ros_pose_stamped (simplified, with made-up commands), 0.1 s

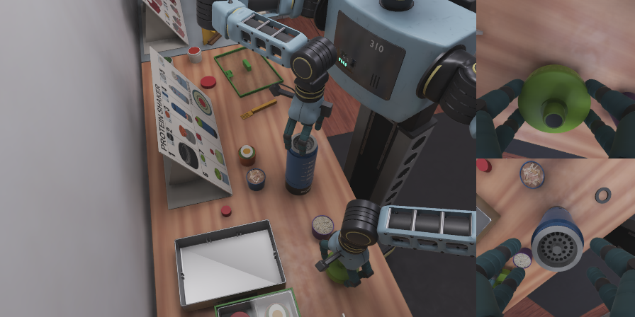R 313 15 228, 1 0 -100, -89 -45 -1, 72, tips 19 -44 131, 19 44 131, -19 44 131, -19 -44 131. L 383 270 46, 1 0 -100, 0 -100 0, 60, tips 19 37 130, 19 -40 131, -19 -40 131, -19 38 131. Base. Camera 694 421 877, -26 -54 -80, -85 53 -8
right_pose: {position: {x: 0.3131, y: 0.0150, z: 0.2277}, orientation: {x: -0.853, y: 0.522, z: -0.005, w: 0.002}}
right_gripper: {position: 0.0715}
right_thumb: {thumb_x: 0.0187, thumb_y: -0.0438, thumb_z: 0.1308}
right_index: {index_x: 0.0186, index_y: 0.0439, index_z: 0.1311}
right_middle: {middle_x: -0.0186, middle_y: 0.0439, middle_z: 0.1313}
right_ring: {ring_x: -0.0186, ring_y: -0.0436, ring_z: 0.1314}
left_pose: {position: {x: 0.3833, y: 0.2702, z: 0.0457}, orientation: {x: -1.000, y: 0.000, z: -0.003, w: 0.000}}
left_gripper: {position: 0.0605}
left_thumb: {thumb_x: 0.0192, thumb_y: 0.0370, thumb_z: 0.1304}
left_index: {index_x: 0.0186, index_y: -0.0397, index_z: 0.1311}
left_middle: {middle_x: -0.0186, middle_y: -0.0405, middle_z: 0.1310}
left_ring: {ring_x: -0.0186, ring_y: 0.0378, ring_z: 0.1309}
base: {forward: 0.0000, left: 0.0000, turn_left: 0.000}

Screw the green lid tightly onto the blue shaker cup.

right_pose: {position: {x: 0.3422, y: 0.0115, z: 0.2556}, orientation: {x: -0.818, y: 0.576, z: -0.004, w: 0.002}}
right_gripper: {position: 0.0723}
right_thumb: {thumb_x: 0.0187, thumb_y: -0.0441, thumb_z: 0.1308}
right_index: {index_x: 0.0186, index_y: 0.0445, index_z: 0.1310}
right_middle: {middle_x: -0.0186, middle_y: 0.0452, middle_z: 0.1312}
left_pose: {position: {x: 0.3778, y: 0.2530, z: 0.1013}, orientation: {x: -1.000, y: -0.029, z: -0.003, w: 0.000}}
left_gripper: {position: 0.0455}
left_thumb: {thumb_x: 0.0181, thumb_y: 0.0054, thumb_z: 0.1211}
left_index: {index_x: 0.0186, index_y: 0.0083, index_z: 0.1137}
left_middle: {middle_x: -0.0186, middle_y: 0.0087, middle_z: 0.1130}
left_ring: {ring_x: -0.0186, ring_y: -0.0087, ring_z: 0.1131}
base: {forward: -0.0002, left: 0.0000, turn_left: 0.000}
